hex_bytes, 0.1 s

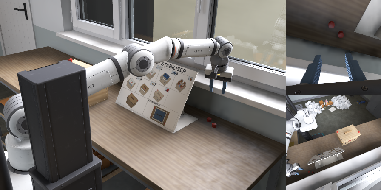R 336 556 1207, 11 96 27, -92 0 38, 42. Base. Camera 758, 0 44 90, 100 -1 0

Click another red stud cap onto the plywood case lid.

8527FD91E8118018469E9800800800
